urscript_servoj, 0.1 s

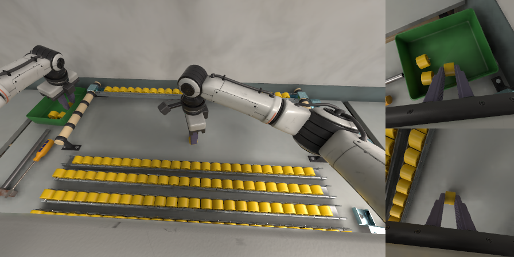R joints 65 7 -76 82 64 -97 145, 451 18 34, 0 0 -100, 97 26 0, 24. L joints 72 44 -77 41 57 -74 -103, 599 582 35, 11 41 -91, 97 -26 0, 24. Torso joints 386. Base. Head 3 54. Camera 143 3 525, 58 3 -81, 5 -100 0
servoj([1.1401, 0.1148, -1.3196, 1.4251, 1.1162, -1.6884, 2.5378]) # right
rq_move(207) # right
servoj([1.2588, 0.7627, -1.3492, 0.7224, 0.9867, -1.2899, -1.7903]) # left
rq_move(207) # left
set_torso([0.386])
set_base([0.000, 0.000, 0.0000])
set_head([0.0497, 0.9487])

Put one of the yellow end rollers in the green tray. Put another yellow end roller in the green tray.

rq_move(171) # right
servoj([1.2588, 0.7636, -1.3490, 0.7236, 0.9868, -1.2901, -1.7896]) # left
rq_move(175) # left
set_head([0.0515, 0.9486])
